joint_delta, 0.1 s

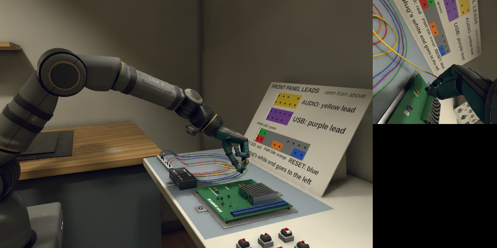R joints 7 31 18 83 -62 40 46, 634 -27 844, 6 -40 -92, 99 -11 11, 0, tips 13 33 105, 14 46 106, 5 38 53. Torso joints 372. Base. Camera 256 -660 1108, 33 92 -20, 94 -34 -2

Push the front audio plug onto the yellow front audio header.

R500511488506484480516500t501510497i501490496m500500500 B500500500
